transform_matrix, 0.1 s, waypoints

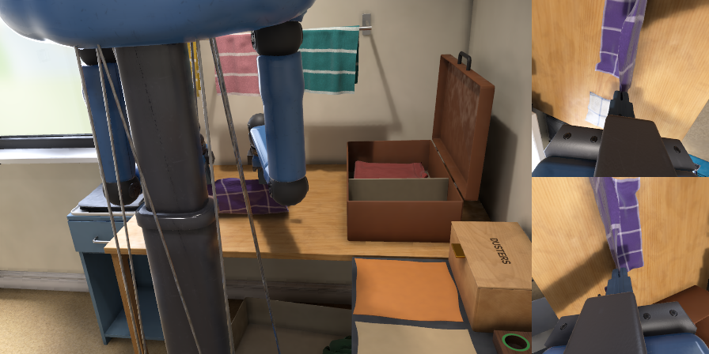R 418 -83 916, 31 9 -95, 95 1 32, 2. L 416 111 915, 32 -8 -95, -95 -1 -32, 2. Base. Camera -981 -388 1516, 90 19 -38, 17 -98 -8
right matrix: -0.035 0.949 0.314 0.418 0.996 0.006 0.091 -0.083 0.084 0.316 -0.945 0.916; gripper: 0.002
left matrix: -0.020 -0.949 0.315 0.416 -0.997 -0.006 -0.083 0.111 0.081 -0.316 -0.945 0.915; gripper: 0.002
base: 0.000 0.000 0.000

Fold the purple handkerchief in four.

right matrix: -0.030 0.962 0.272 0.393 0.996 0.006 0.090 -0.084 0.085 0.273 -0.958 0.895; gripper: 0.000
left matrix: -0.013 -0.959 0.283 0.391 -0.997 -0.009 -0.077 0.112 0.076 -0.283 -0.956 0.894; gripper: 0.000
base: 0.000 0.000 -0.001
